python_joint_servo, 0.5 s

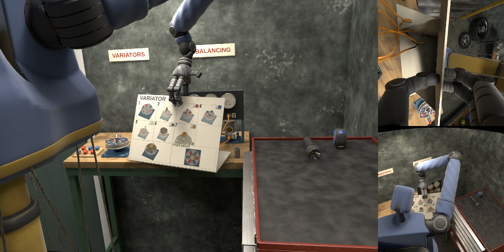R joints 111 22 -130 99 -70 43 -26, 650 -147 239, -51 -3 -86, -86 -6 52, 0, tips 0 -12 158, 15 9 160, -15 8 160. Torso joints 864. Base. Camera -551 -871 579, 83 47 -30, 47 -88 -7
arm.servo_j([1.940, 0.388, -2.267, 1.729, -1.218, 0.750, -0.461])
arm.gripper.move(0.000)
arm.move_thumb(0.000, -0.012, 0.158)
arm.move_index(0.015, 0.009, 0.160)
arm.move_middle(-0.015, 0.008, 0.160)
torso.move(0.864)
base.move(0.000, 0.000, 0.000)

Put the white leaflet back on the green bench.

arm.servo_j([1.968, 0.407, -2.249, 1.751, -1.142, 0.584, -0.400])
arm.move_thumb(0.000, -0.002, 0.151)
arm.move_index(0.015, 0.000, 0.154)
arm.move_middle(-0.015, -0.002, 0.153)
base.move(0.000, 0.000, 0.001)
